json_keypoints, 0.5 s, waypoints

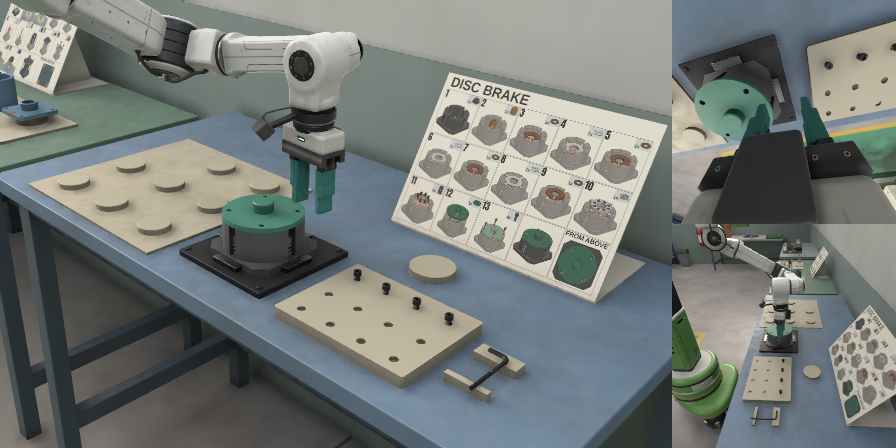R 665 -251 129, -1 0 -100, -7 -100 0, 46. Base. Camera -156 -1061 641, 66 61 -43, 69 -73 3
{"arm": {"points": [665.8, -251.9, 249.2, 667.3, -218.4, 129.3, 662.6, -284.5, 129.1]}, "base": [0.0, 0.0, 0.000]}

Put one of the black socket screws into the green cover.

{"arm": {"points": [679.4, -337.8, 197.3, 668.6, -306.6, 77.2, 690.2, -369.3, 77.3]}}
